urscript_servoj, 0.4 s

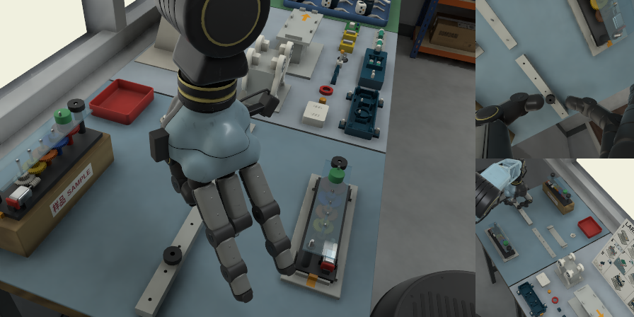R joints 9 40 42 97 -29 55 -97, 698 252 92, -2 3 -100, -77 63 3, 33, tips 0 -29 158, 30 125 157, 0 27 161, -30 125 157. Torso joints 379. Camera 595 589 502, 15 -74 -66, -96 -26 8
servoj([0.1531, 0.6989, 0.7367, 1.6961, -0.5136, 0.9608, -1.6888])
rq_move(199)
set_thumb([0.000, -0.029, 0.158])
set_index([0.030, 0.125, 0.157])
set_middle([0.000, 0.027, 0.161])
set_ring([-0.030, 0.125, 0.157])
set_torso([0.379])

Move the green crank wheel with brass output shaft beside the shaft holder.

servoj([0.1353, 0.5200, 0.5793, 1.8795, -0.3261, 0.8280, -1.0369])
set_index([0.030, 0.124, 0.157])
set_middle([0.000, 0.027, 0.160])
set_torso([0.378])
